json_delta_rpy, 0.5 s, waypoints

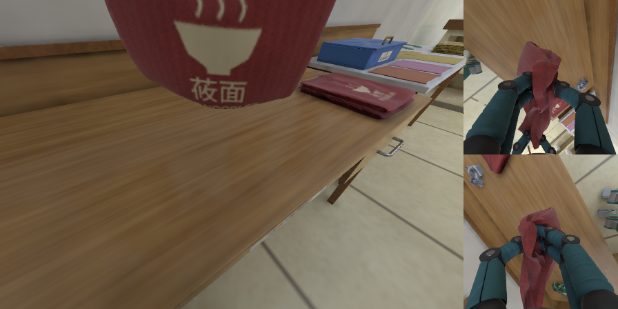R 395 -91 1195, 42 0 -91, -91 -1 -42, 0, tips 0 -21 143, 12 -4 145, -12 -6 143. L 401 90 1223, 42 0 -91, 91 -1 42, 3, tips 0 20 144, 12 -1 146, -12 0 145. Base. Head 0 42. Camera 191 0 1051, 74 0 -67, 0 -100 0

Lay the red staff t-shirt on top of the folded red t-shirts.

{"right": {"position": {"x": 0.3, "y": -0.5, "z": 0.0}, "thumb": {"thumb_x": 0.0, "thumb_y": 21.7, "thumb_z": -9.6}, "index": {"index_x": 0.0, "index_y": -15.2, "index_z": -9.8}, "middle": {"middle_x": 0.0, "middle_y": -12.8, "middle_z": -8.1}}, "left": {"position": {"x": 0.3, "y": -0.4, "z": 0.2}, "rotation": {"roll": 0.0, "pitch": -0.1, "yaw": 0.1}, "grip": 0.00, "thumb": {"thumb_x": 0.0, "thumb_y": -24.2, "thumb_z": -11.3}, "index": {"index_x": 0.0, "index_y": 19.0, "index_z": -11.0}, "middle": {"middle_x": 0.0, "middle_y": 17.9, "middle_z": -10.3}}, "base": {"forward": 8.3, "left": -37.0, "turn_left": 1.4}}
